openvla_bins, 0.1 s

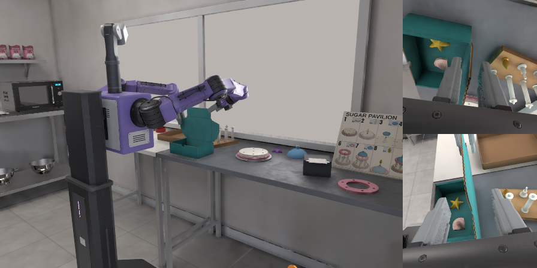R 71 -141 1809, -66 39 65, 64 -17 75, 58. L -122 -75 1988, 29 96 -3, 63 -17 76, 26. Base. Camera 505, -2 -98 -21

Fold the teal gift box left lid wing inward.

125 129 130 128 128 128 157 128 128 128 128 128 128 70 128 128 128
